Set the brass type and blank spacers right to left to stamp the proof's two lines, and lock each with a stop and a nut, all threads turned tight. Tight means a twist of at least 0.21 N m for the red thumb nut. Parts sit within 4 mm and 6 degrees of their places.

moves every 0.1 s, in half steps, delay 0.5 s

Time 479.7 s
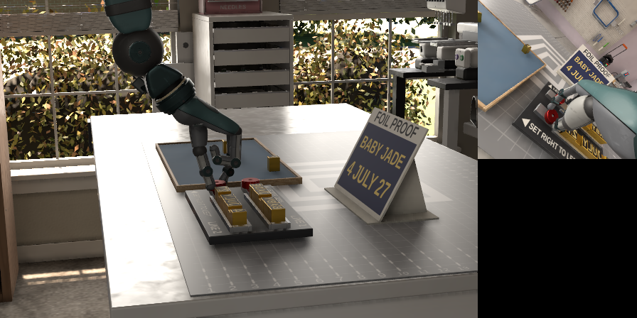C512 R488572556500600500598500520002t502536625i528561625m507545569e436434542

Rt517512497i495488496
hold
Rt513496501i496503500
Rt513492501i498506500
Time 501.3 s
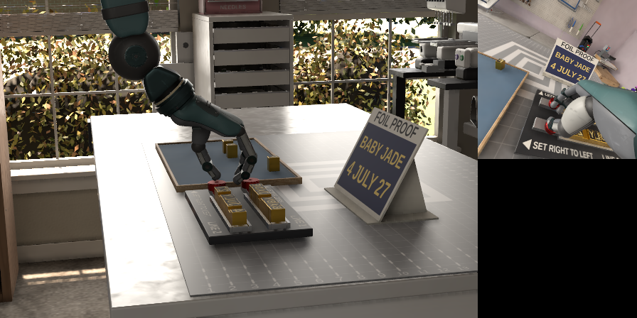C512 R491570558505597523599497489020t516535622i525570625m506570625e436435541

R494436500489486500500t499507500
R473422498487482501500t500512501
R450420494485480500500
R425438489485478500500t500504500
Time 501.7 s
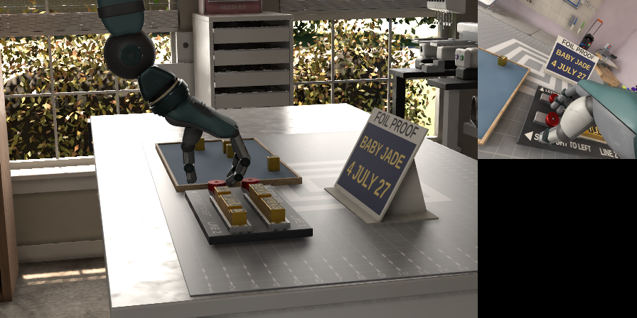C512 R488568557503598520600499492063t516496624i524574626m506574626e436433541

R412458485485480500500
R418468488486482501500
R430476491488484503500
R448484493492488501500
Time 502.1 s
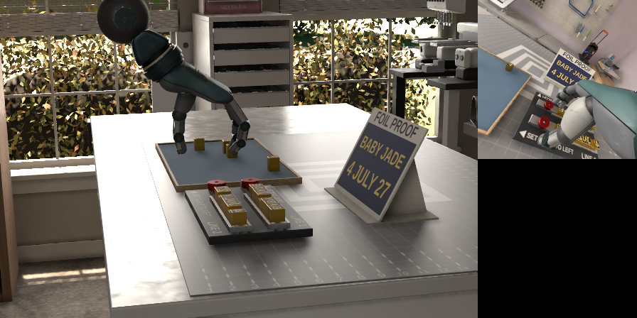C512 R482554556501599512600498503064t515506625i524585625m506586626e430417540

R467490494494492500500
R486494497
hold
hold
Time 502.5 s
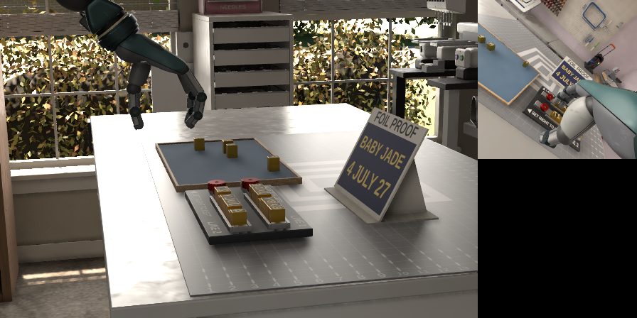C512 R465546553501600502599499517063t515508625i524585625m506586626e424406540

hold
hold
hold
hold
